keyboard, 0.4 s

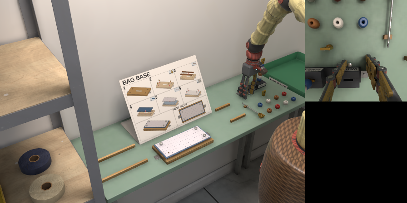R 473 953 1447, 0 100 0, -84 0 -55, 54. Base. Camera 975, -2 57 82, 100 4 0

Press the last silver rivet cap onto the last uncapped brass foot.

> a5 s4
